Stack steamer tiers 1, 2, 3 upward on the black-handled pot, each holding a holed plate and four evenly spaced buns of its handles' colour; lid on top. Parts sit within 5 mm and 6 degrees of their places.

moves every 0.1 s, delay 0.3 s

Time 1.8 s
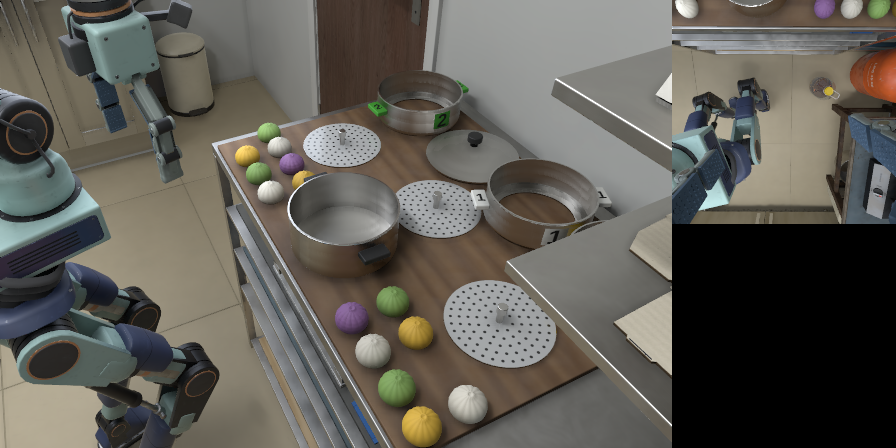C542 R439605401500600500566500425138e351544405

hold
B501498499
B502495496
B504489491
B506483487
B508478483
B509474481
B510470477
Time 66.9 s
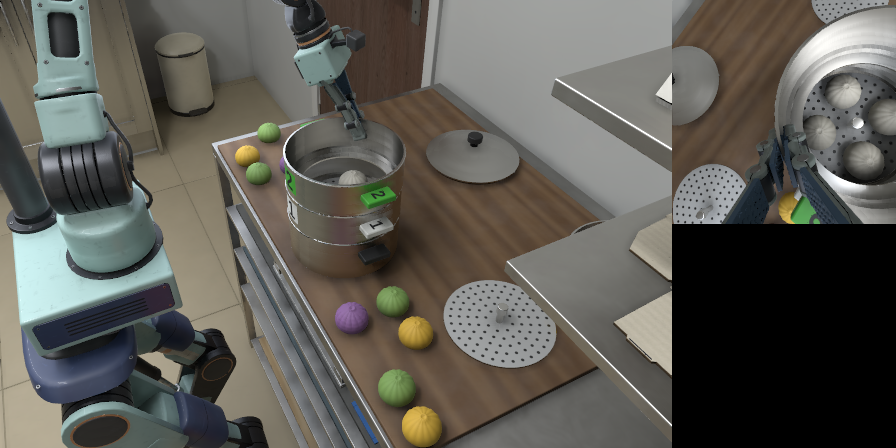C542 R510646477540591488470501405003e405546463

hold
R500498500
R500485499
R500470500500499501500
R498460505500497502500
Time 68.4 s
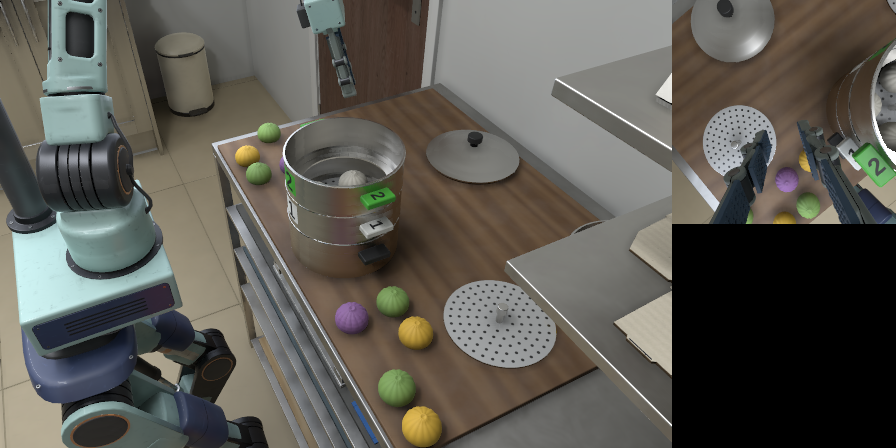C542 R505640510523597497507495400042e415551469

R497543537500484509500
R497546533500484509500e527534523
R498546528500486508500
R499541519500489506500
R500532510501493504500
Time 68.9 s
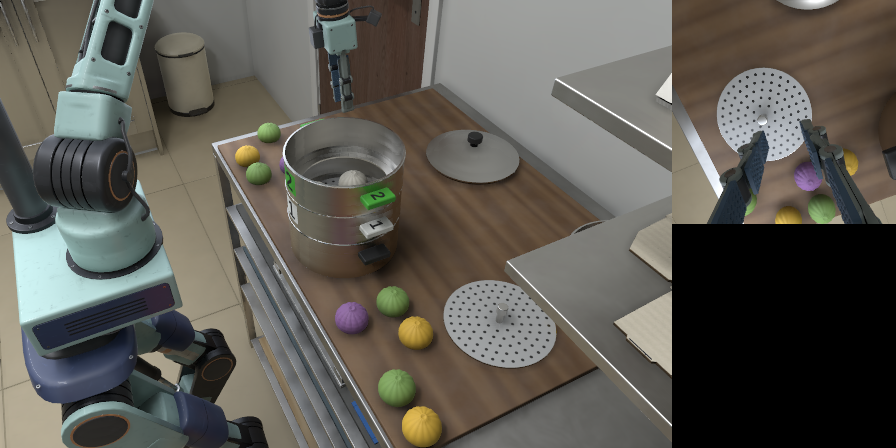C542 R503662531506600500537497407042e430566482

R500519505
R500506501501499500500
R500500500
hold
R500501500
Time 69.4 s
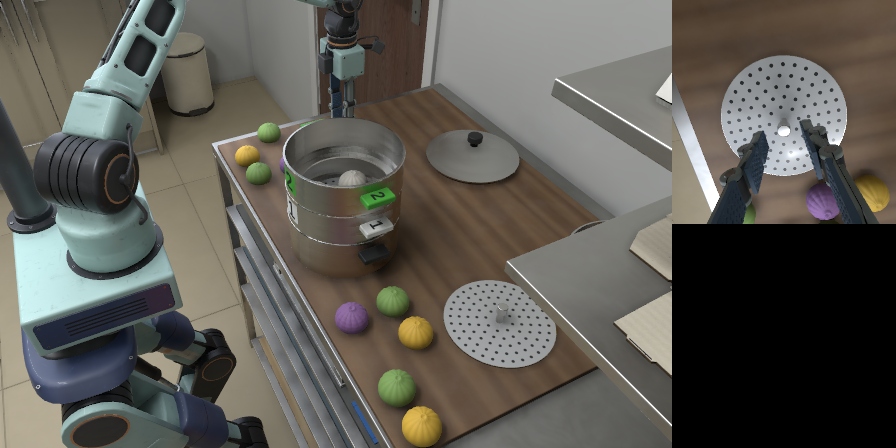C542 R503676537499600500548500412042e437576487

R500510500
R500519500
R500522500
R500519500
R500511500
hold
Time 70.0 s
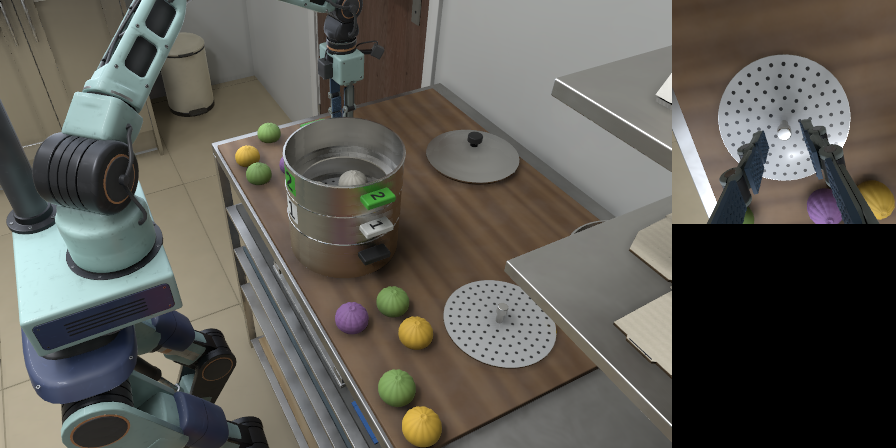C542 R503682536500600500548500412042e438578488

hold
R500500500500500500460
R500500500500500500460
R500500500500500500460
hold
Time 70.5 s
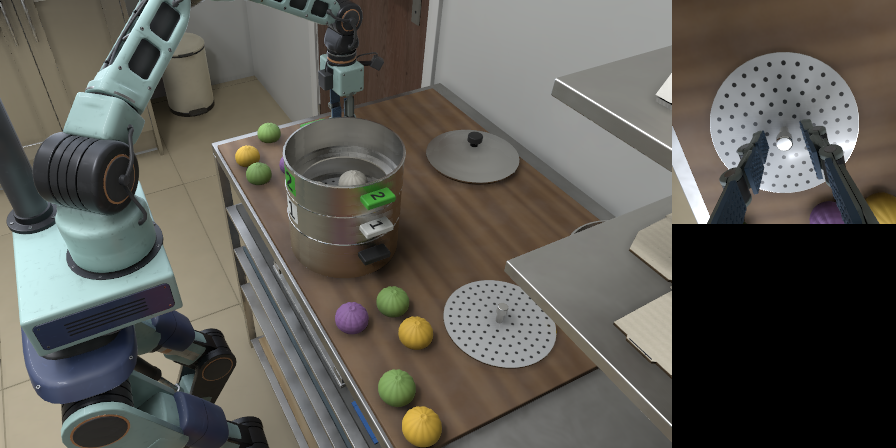C542 R503685537500600500548500412042e439580489

hold
hold
R500498500
R500485500
R500470500e494488495
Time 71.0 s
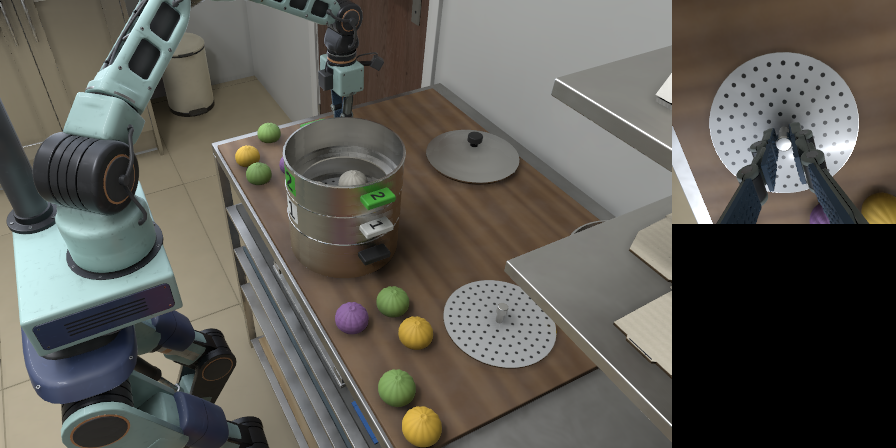C542 R503685537500600500548500412016e439579489

R500456499e493484493
R500449500
R500445498
R501446493
R502449484
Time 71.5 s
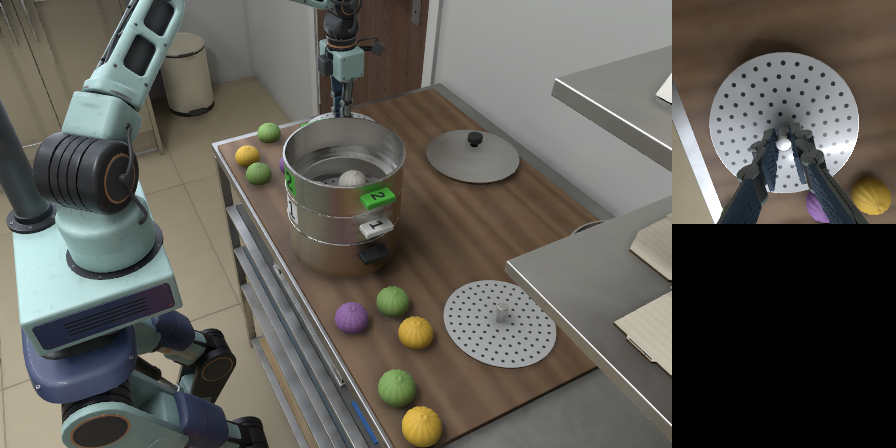C542 R503668537500600501548501412016e436573485

R502453475
R501458468
R501462463e490475478
R501465458
R501467456
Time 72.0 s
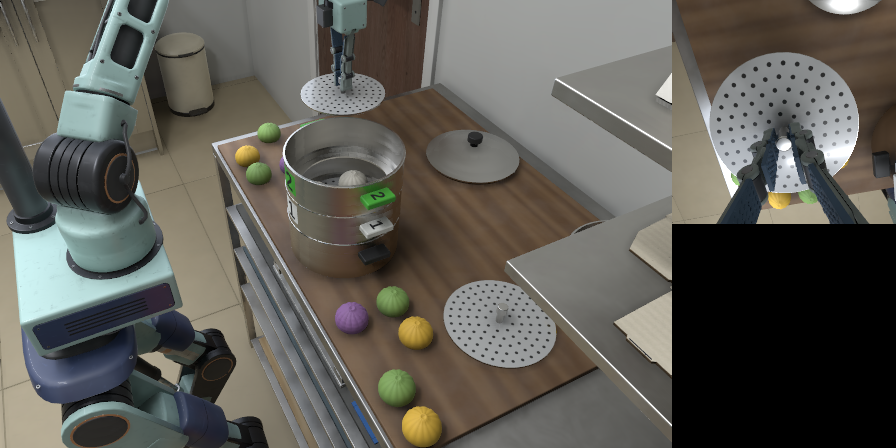C542 R504644528500600501548501412016e434559475

R501471454
R500474453
R500477450
R500481450
R500485448
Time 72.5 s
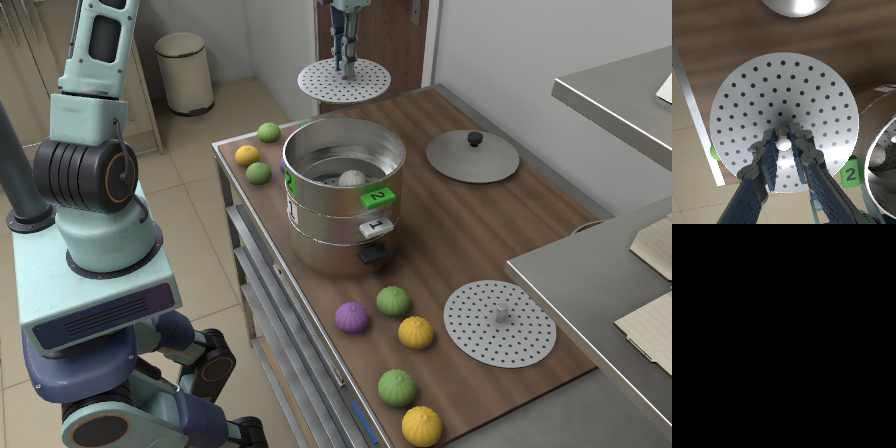C542 R504626505500600501548501412016e428545458

R499488448e491487469
R499494446
R499500447
R500510449
R499521454
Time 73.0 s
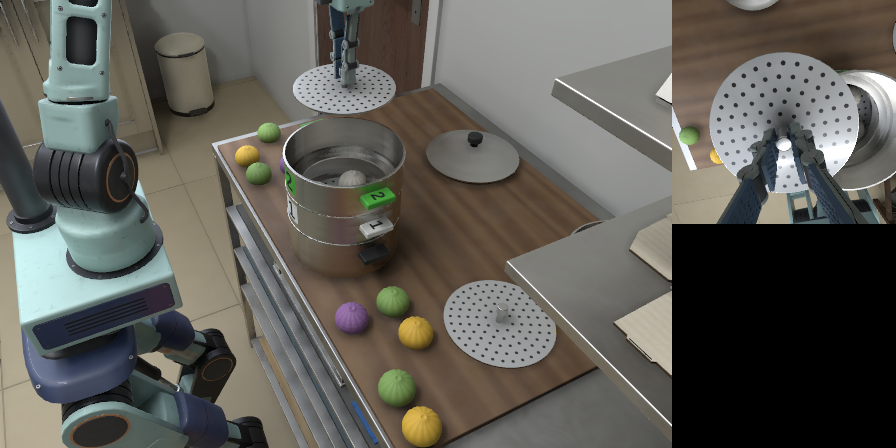C542 R503617477500600501548501412016e423537439

R499535468
R499544484
R500549495
R500546499
R500536500e508506520
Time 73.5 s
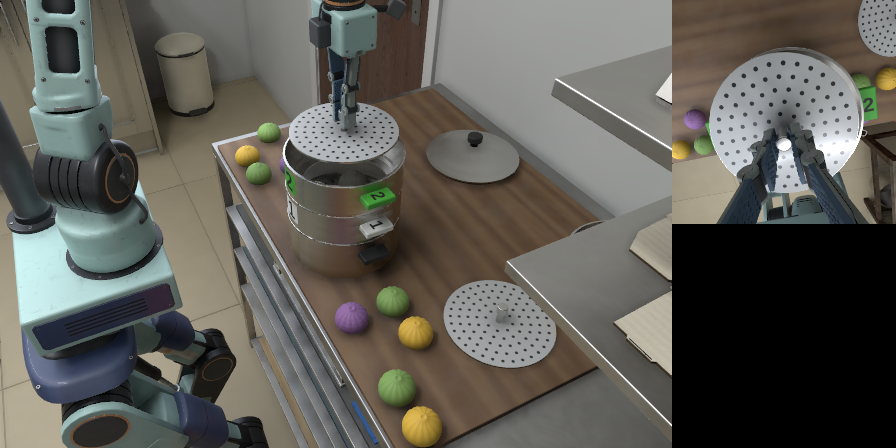C542 R503629454499600501548501412016e423534431

R500525500e505505516
R500511500
hold
hold
R500501500500500500520
